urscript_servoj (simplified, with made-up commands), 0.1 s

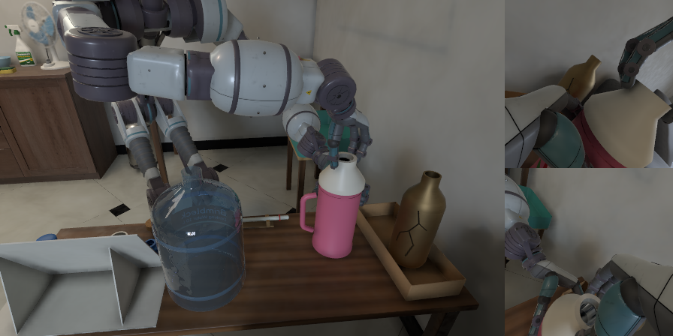R joints 117 11 -95 76 104 -49 -30, 753 231 315, -1 0 -100, 3 100 0, 54, tips 21 19 153, 30 94 154, 6 94 154. L joints 37 48 -30 105 -20 -17 144, 745 245 185, 55 -77 -33, -81 -58 0, 110, tips 22 9 153, 29 -122 155, 6 -122 155. Torso joints 334. Camera 1177 -389 696, -70 51 -50, 60 80 -2
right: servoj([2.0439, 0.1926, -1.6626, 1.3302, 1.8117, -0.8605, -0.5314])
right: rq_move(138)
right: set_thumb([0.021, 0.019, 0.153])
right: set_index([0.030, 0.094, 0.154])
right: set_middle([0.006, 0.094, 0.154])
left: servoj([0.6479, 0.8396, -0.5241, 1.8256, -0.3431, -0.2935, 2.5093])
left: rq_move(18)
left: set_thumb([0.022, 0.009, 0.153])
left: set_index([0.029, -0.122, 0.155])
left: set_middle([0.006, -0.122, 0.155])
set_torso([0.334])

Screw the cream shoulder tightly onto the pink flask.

right: servoj([2.0376, 0.1916, -1.6671, 1.3267, 1.8104, -0.8539, -0.5367])
right: rq_move(169)
right: set_thumb([0.024, 0.057, 0.144])
right: set_index([0.029, 0.070, 0.149])
right: set_middle([0.007, 0.082, 0.150])
left: servoj([0.6475, 0.8397, -0.5236, 1.8244, -0.3422, -0.2922, 2.5104])
left: rq_move(50)
left: set_thumb([0.022, -0.029, 0.157])
left: set_index([0.029, -0.095, 0.157])
left: set_middle([0.006, -0.106, 0.155])
